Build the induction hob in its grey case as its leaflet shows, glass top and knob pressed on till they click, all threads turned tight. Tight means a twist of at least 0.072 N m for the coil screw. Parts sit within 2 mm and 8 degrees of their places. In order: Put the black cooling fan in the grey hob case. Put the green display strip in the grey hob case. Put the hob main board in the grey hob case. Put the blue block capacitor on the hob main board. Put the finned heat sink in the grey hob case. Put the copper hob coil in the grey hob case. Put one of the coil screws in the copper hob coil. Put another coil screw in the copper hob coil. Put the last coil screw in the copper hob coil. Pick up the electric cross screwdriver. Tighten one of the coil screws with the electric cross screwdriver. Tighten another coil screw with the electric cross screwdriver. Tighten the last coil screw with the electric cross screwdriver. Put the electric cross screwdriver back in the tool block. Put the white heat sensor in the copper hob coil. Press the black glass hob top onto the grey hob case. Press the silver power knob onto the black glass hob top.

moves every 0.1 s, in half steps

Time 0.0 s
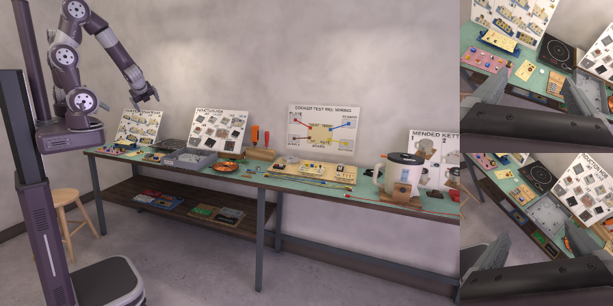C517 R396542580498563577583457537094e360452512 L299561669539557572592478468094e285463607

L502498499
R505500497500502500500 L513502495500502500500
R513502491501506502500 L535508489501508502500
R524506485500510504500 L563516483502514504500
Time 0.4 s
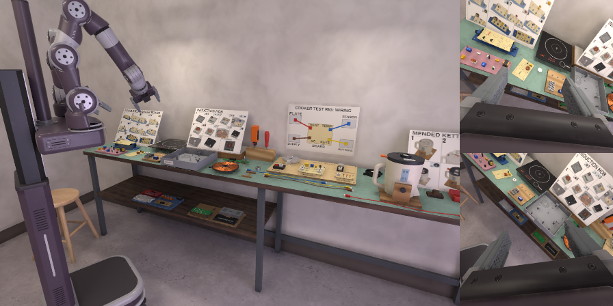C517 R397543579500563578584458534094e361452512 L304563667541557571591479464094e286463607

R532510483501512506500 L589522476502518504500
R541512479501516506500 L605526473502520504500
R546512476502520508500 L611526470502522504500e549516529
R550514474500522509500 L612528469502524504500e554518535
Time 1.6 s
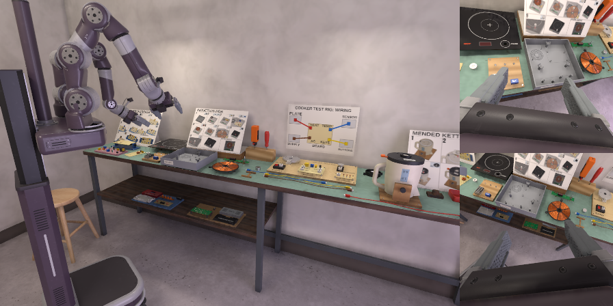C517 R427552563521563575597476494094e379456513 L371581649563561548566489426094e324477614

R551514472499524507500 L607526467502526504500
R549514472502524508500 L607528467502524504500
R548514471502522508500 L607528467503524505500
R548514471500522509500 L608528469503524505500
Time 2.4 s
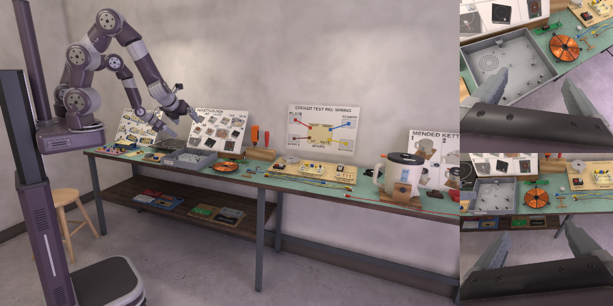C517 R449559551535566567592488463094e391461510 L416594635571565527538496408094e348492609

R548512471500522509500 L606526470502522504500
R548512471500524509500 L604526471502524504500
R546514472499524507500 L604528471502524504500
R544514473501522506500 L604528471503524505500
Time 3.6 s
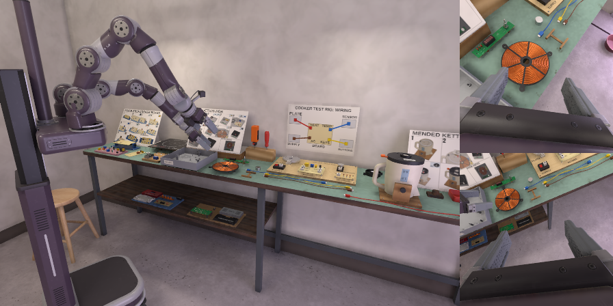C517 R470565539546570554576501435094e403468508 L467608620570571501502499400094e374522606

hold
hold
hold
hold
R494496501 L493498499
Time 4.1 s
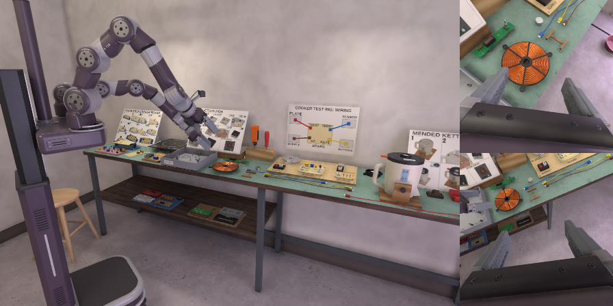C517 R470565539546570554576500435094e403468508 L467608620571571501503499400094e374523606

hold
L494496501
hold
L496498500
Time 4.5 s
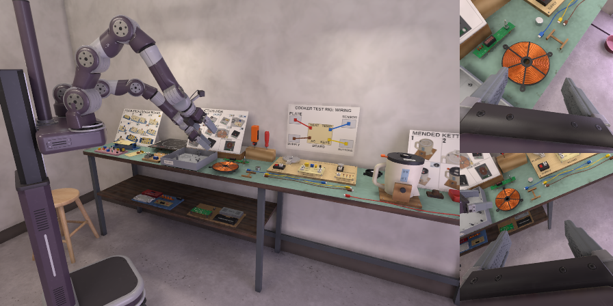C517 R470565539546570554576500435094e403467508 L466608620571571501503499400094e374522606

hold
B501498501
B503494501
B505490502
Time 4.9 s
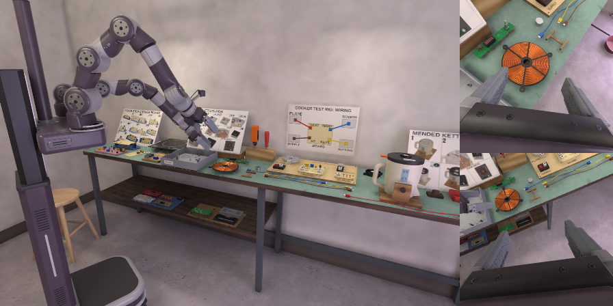C517 R471565539546570554576500436094e404467507 L467608620571571502503499400094e375522606

B506486503
B508483505
B510479506
B512475506
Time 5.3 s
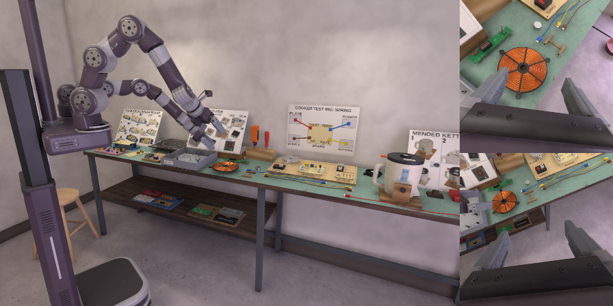C517 R479565537545570555577500437094e411467505 L474608618571571503504499400094e381522603

B514471507
B516467508
B517464509
B518461510
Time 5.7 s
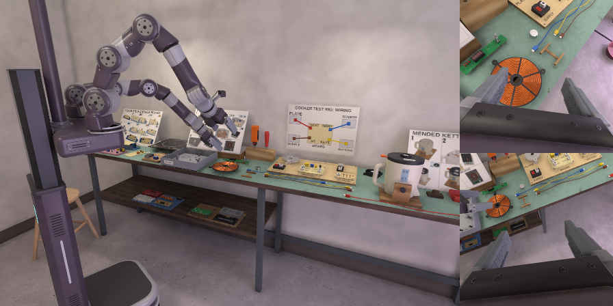C517 R493565534543571556579500439094e425467501 L486608615570571504507499400094e392522598

B520458511
B522454511
B524451512
B525449513
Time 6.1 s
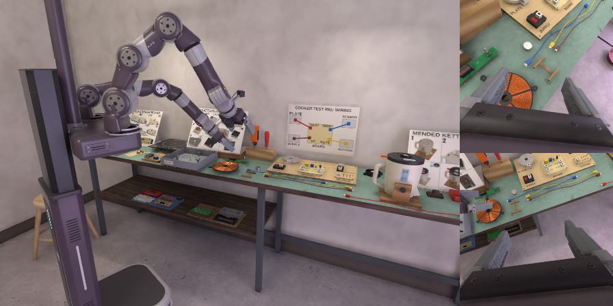C517 R512565531541570558581500441094e445467495 L502608611570571507510499401094e409522591

B526446514
B527443514
B529441514
B530440515
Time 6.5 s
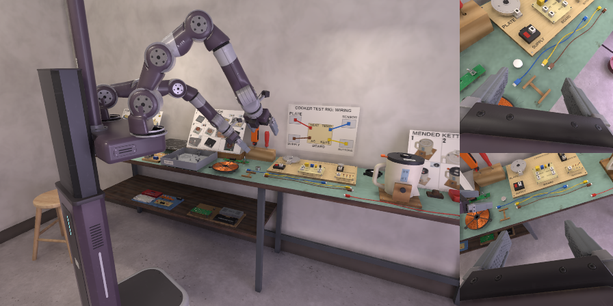C517 R536565527539570559583500445094e470467489 L523608607570571510514500401094e430522584

B530438516
B531435516
B532434517
B533433517
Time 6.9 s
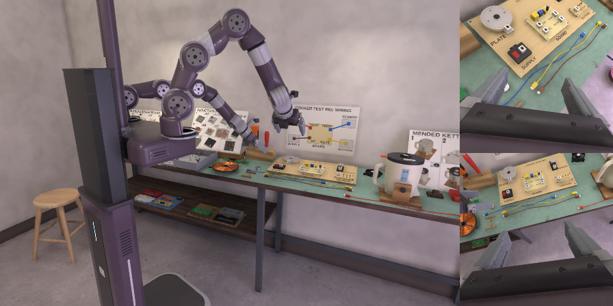C517 R564565525536570561586500449094e499467484 L547608604569571513519500402094e455522576

B533431517
B534430517
B534430518
B535430518
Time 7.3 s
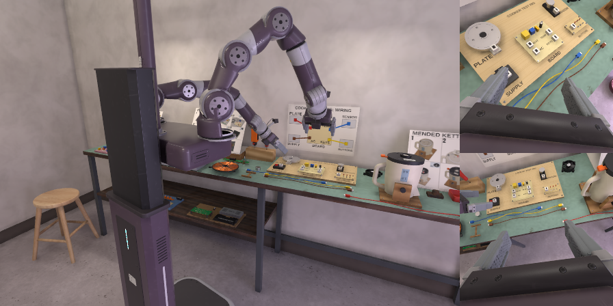C517 R593565523533571563588501453094e531467479 L572608602569571517524500403094e482522569

B535429518
B535429517
B534430517
B534430518
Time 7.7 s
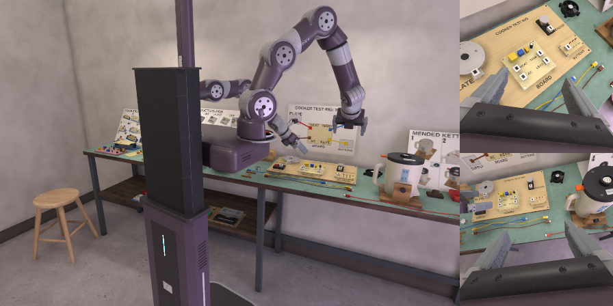C517 R623565524530571564591501458094e563467476 L599608601568571520529500404094e509522564

B534430518
B533431517
B533433517
B532434517
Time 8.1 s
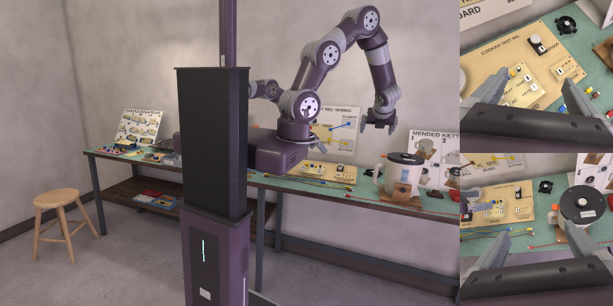C517 R652565525526570566593501463094e595467475 L624608602567571524534500406094e537522560

B532435516
B531437516
B530439515
B528441515
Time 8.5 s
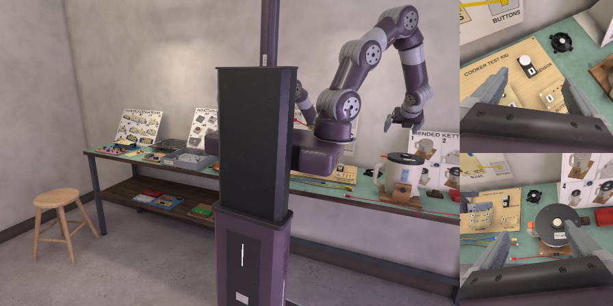C517 R679565528523571567594501467094e624467475 L647608603565571526538499408094e562522557

B527443514
B526445514
B525448513
B524451512
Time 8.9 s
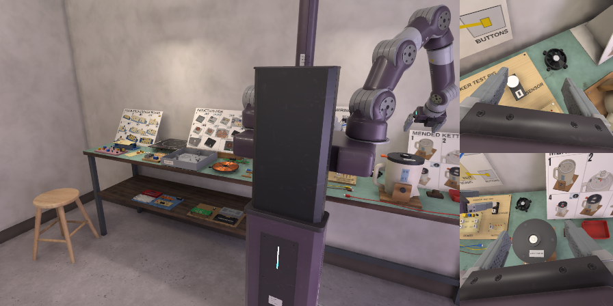C517 R702565532521570568596501471094e649467476 L666608605564571529542500409094e584522556

B523454511
B521457511
B519460510
B517463509
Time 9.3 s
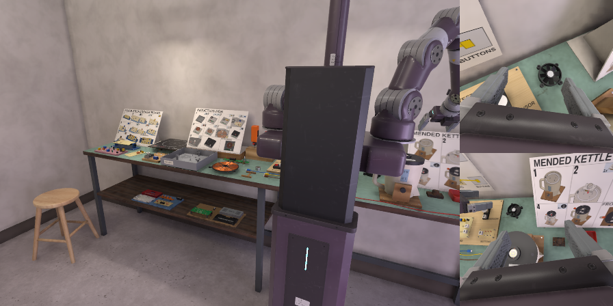C517 R719565535518571568596500473094e669467478 L682608607563571531544499410094e602522556

B516467508
B514471508
B512474507
B511478506
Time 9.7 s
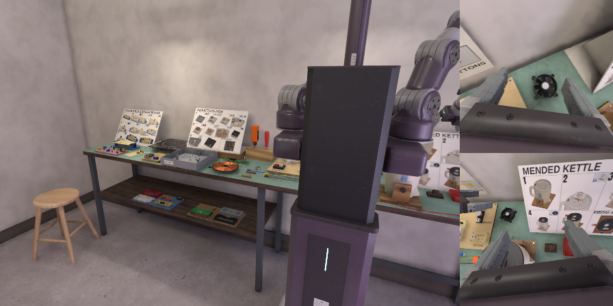C517 R731565538517571569597500476094e683467480 L692608609563571532546499411094e614522556

B509482504
B507485503
B505489503
B503493502
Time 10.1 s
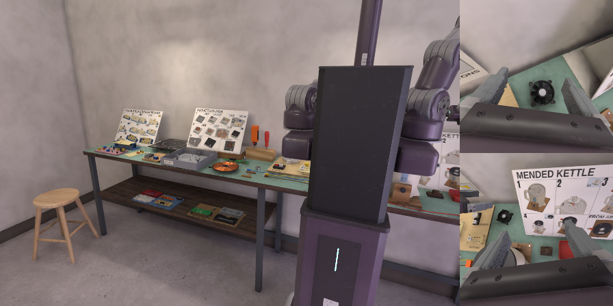C517 R737565539516570569597501477094e690467481 L697608610562571533547500412094e620522556

hold
hold
hold
R497502499 L496502497
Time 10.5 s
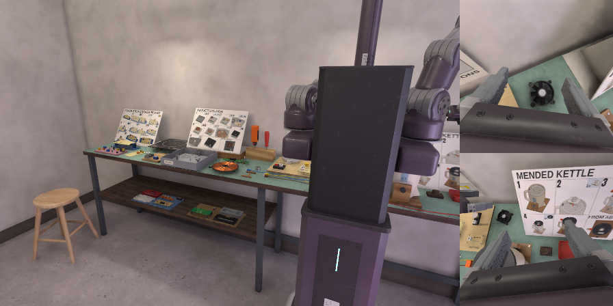C517 R737565539516570569597500477094e691467481 L697608610562571533547499412094e621522556

R499516498e503518501 L498516496e500518500
R499532498e503534501 L498532496e500534500
R497544499e504546503 L496546497e500548500
R497550499e506550503 L497550499e500554500
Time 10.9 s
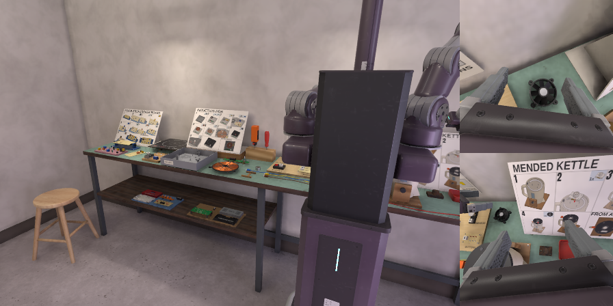C517 R737573539516571569597501476094e692473481 L697616610562571533547499412094e621528556

R496548500e504550503 L495548498e500552500
R497542499e501548502 L497542499e500548500
R497538499e500544500 L497538499e500544500
R497538499e500544500 L495540496e500544500
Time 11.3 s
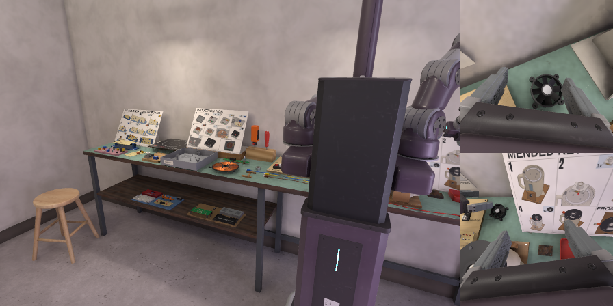C517 R737583539516570569597501477094e692483481 L697626610562571533547499412094e621539556

R497530499e495538498 L496530497e500534500
R497516499e495524498 L496516497
hold
hold
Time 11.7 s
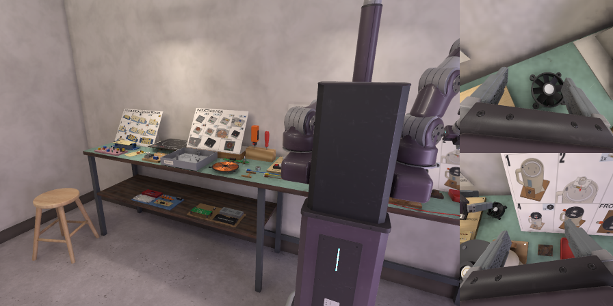C517 R737586539516570569597500477094e691488481 L697629610562571533547499412094e621543556

R496498497
hold
R497498499
L505498484500502500500
L517498468
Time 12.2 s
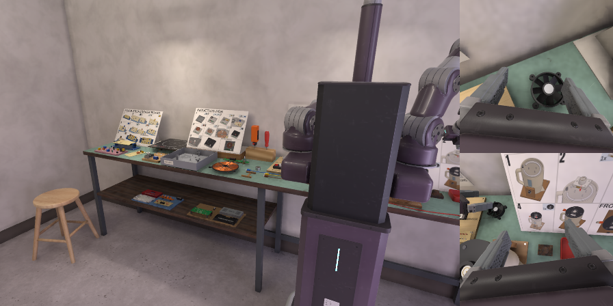C517 R737586539516571569597500477094e691488481 L698629609563571533547499412094e621543555

L523498461500504500500
L521498462
L512498471
hold
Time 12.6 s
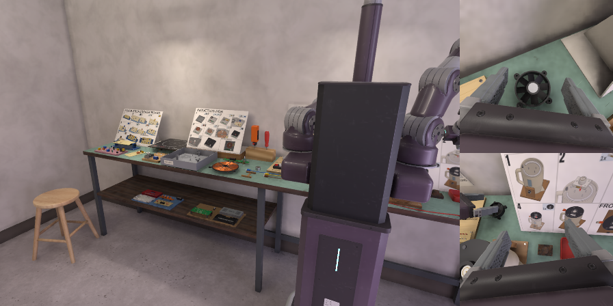C517 R737586539516570569597501477094e691488481 L702629602563571532545500411094e624542552

hold
hold
L498516501501502497500
L501534502
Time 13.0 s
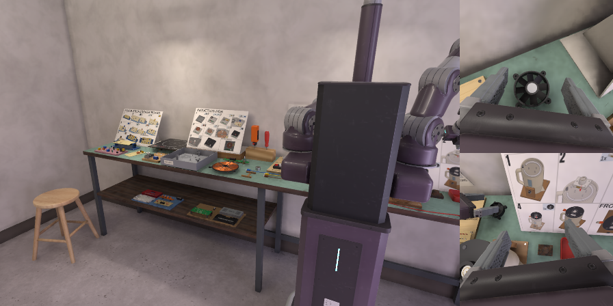C517 R737586539516570569597500477094e691488481 L702630602564571531545499411094e624543552

L501548502500502500500
L501548502500502500500
L498542501
L498530501
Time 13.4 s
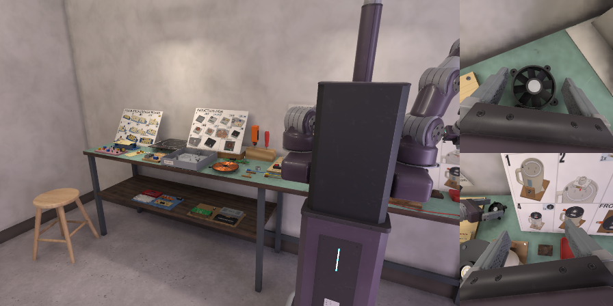C517 R737586539516571569597500477094e691488481 L703640602564571530544499410094e624554552

L498514501
L497504499
hold
hold
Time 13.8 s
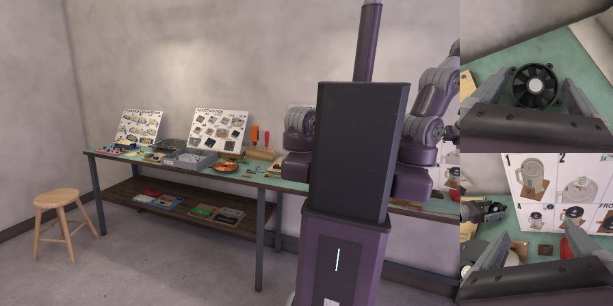C517 R737586539516570569597500477094e691488481 L703642603564571531544499410094e624557552

hold
hold
hold
L498496496
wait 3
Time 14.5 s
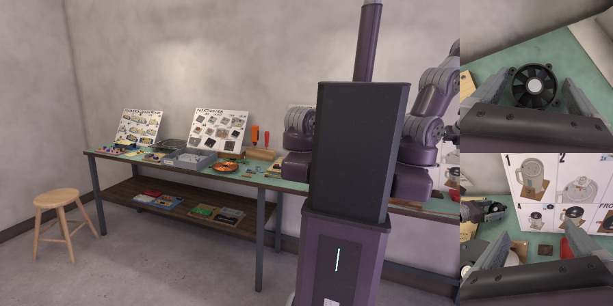C517 R737586539516570569597500477094e691488481 L703642602564571531544499410094e624557552

L496498497500500500460
L496498497500500500460
L496498497500500500460
L496498497500500500490
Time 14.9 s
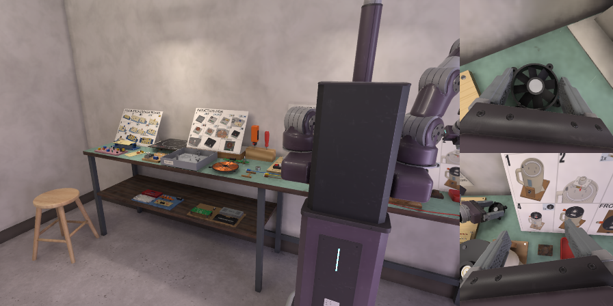C517 R737586539516570569597500477094e691488481 L703642602564571531544500410079e624556552

L496498497499500498490
L497498499499500498490
hold
hold
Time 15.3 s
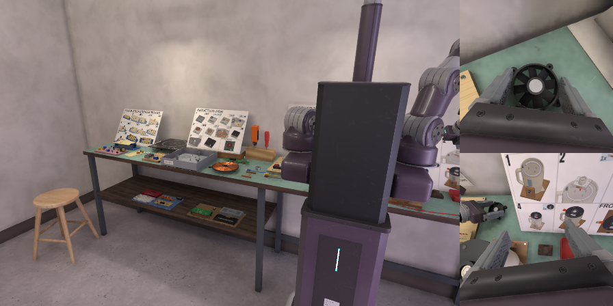C517 R737586539516570569597500477094e691488481 L703642602564571530544499410079e624557552

hold
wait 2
L495476498
R500496500502502499500 L491452500
R502494499 L473428505502494499500
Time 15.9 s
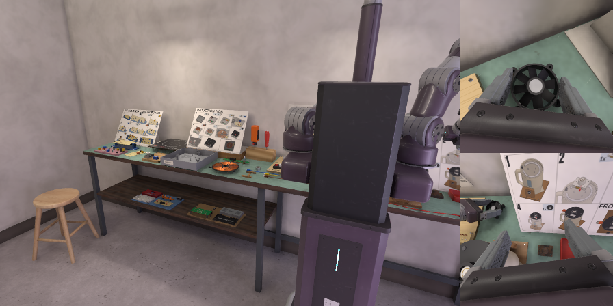C517 R737586539517570569597500476094e691488481 L703636603564570531544499410079e624552552

R502494499502504499500 L448422509500486500500
R502492499502504499500 L419438517500476500500
R503492501502504499500 L395466523498470501500
R504492500504504498500 L383486527499466503500
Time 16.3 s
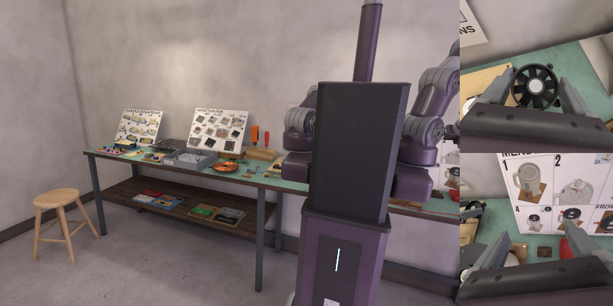C517 R738585539519569570596500473094e691488481 L685626608558570542559499419079e616537551

R507492501504504498500e503502501 L382492529501466502500e423516463
R507492501504506498500e504502503 L382494529500466500500e414538452
R507492501504506498500e498500501 L381492528500466500500e449526470
R506492499503506496500 L392492527500468500500
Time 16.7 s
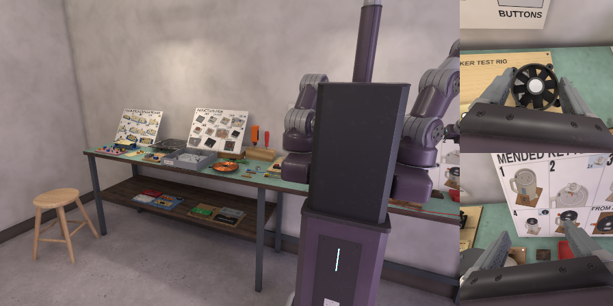C517 R740583540522567571595500470094e691488481 L662624614547570553576498435079e600540544

R506492499503506496500e499500503 L405492525501470502500e440540459
R504492500504504498500 L413494523502472504500e455526469
R507490501504504498500 L417490527504472503500e470502486
R505498502502504499500e505500502 L425500521503476501500e479490499
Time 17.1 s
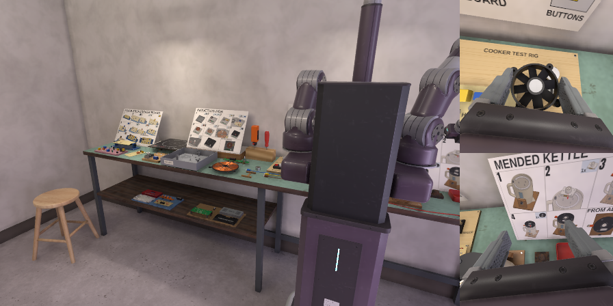C517 R742583540526565571594500467094e692488481 L646624618537570561586499449079e591543538

R504494500502504499500e493504499 L438494516502480499500e487480505
R504492500502504499500e493504499 L439494513500482500500e488478506
R506492499504506498500e496502500 L417492518500476500500e482474509
R509490500505506497500e498500501 L396490525500470500500e477470512
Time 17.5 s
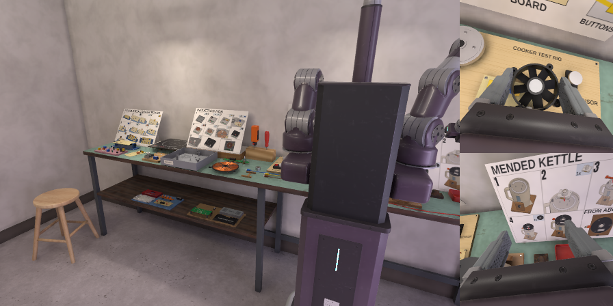C517 R744582540529564571593500463094e691488481 L631623622527570566593499463079e587538539

R510490502505508497500e498502501 L383492527500466500500e473472514
R510488502505508497500e496500502 L381492528500464500500e476472519
R510488502504508498500e496502500 L380492528501464502500e477470525
R512490501504508498500 L379492527501466502500e476472528
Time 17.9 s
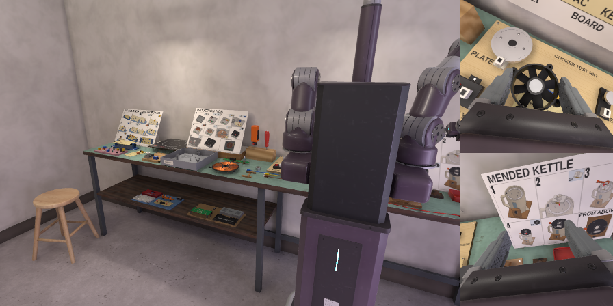C517 R746580541533561572591499458094e690488480 L607621629511570570599499486079e581532542

R512490501505508497500e500500500 L380492524500466500500e476470533
R511490499505508497500e496504502 L380492524500464500500
R511490499505508497500e496504497 L380492524499464503500
R510488502504506498500e497502499 L380492524499464503500
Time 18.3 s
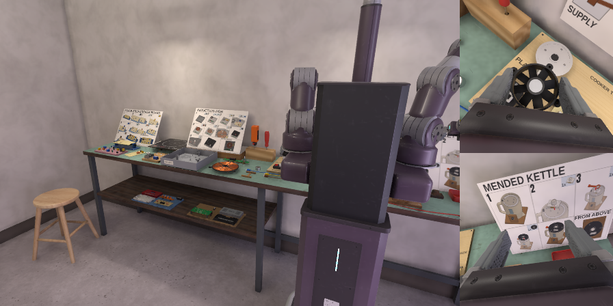C517 R749578541538558572588500453094e690489480 L583620634493570571599499511079e575528548

R510488502504506498500e498500501 L380490524501464502500
R509492500504506498500e500502500 L379492522500464500500
R509492500504506498500e500502500 L380492521500464500500
R509492500504506498500e501502502 L380492521501464502500
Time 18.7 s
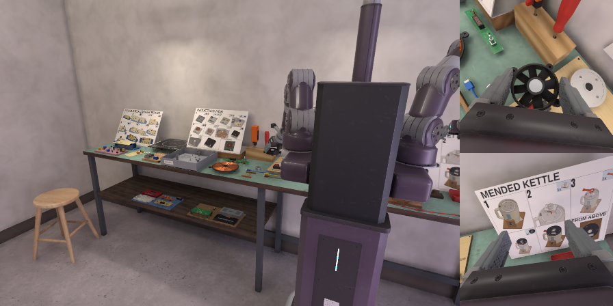C517 R751577541542556572586500450094e690489481 L559619640476570567594499535079e568526554

R506492499504506498500e501502502 L380492521501464502500
R506494499504504498500e500502500 L380490521500464500500
R504494500502504499500e501500502 L382490520500466500500
R504494500502504499500 L383490518501466502500
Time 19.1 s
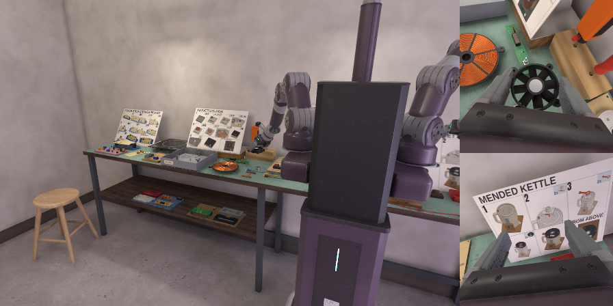C517 R753576542545554571585500447094e690489481 L534617645460571559582499557079e560526562

R504494498502504499500 L388490518501466502500
R504496498 L396492516500468500500
R504496498502502499500 L419492513500476500500
L444494509500484500500
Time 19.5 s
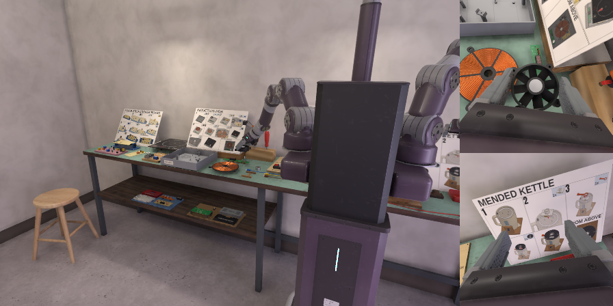C517 R753575542546553571584500445094e689489481 L515616649450571550570499572079e552529569

R503498496 L472496503501490502500
L490496498
hold
hold
hold
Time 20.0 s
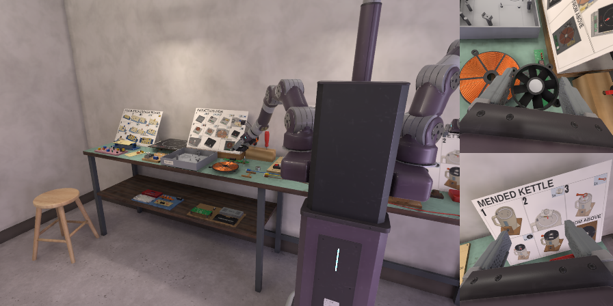C517 R754575542546553571584500445094e690489481 L513616649448570548567499574079e551530570

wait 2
R503500496 L502498499
hold
R501498497
L501498497
hold
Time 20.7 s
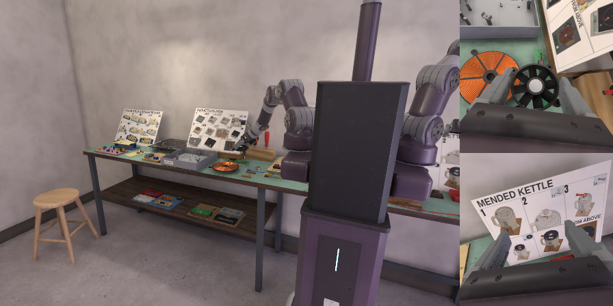C517 R754575541546553571584500445094e690489481 L513616650448570548567499574079e551530570

B500502500
B498508500
B496517499
B494527499
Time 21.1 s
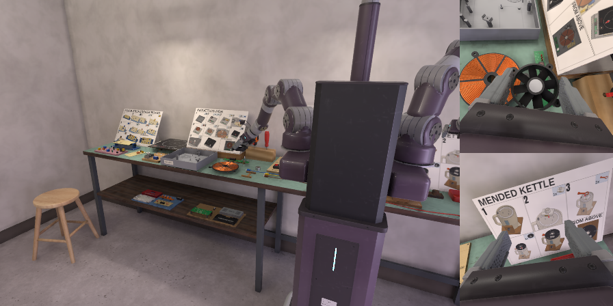C517 R752576542546553571584501445094e686489481 L511616650447570549567500574079e548530570

B492536499
B490544499
B489551498
B488558498
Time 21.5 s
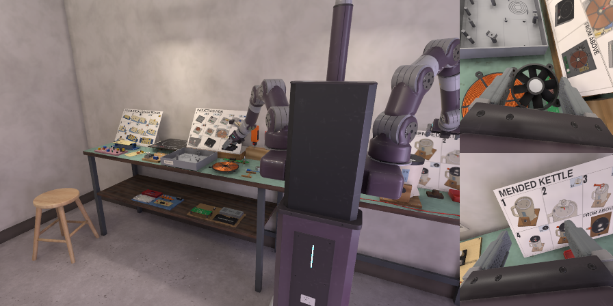C517 R734575545547553571583500445094e669489485 L493616655448570549568499574079e530530575

B486563497
B485566497
B485569498
B485570498
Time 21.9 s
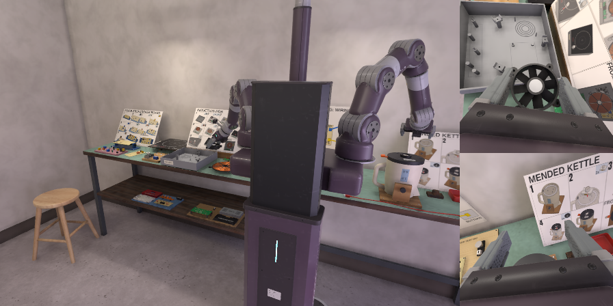C517 R707575551547553571583500444094e642489491 L467616662448570549568499573079e504530582

B484570497
B485569497
B486566498
B486562498
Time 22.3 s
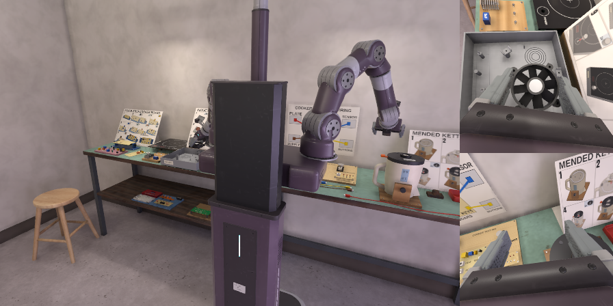C517 R678575557548553570583500444094e613489498 L440616670449570549569499573079e476530589

B487556498
B489550498
B491543499
B492534499
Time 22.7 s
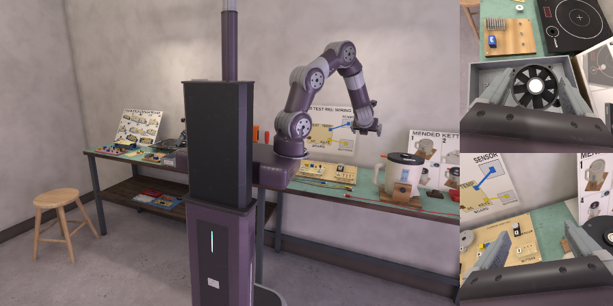C517 R657575562548553570582500443094e592489503 L419616676449570550569499572079e455530595

B494525499
B497516499
hold
hold
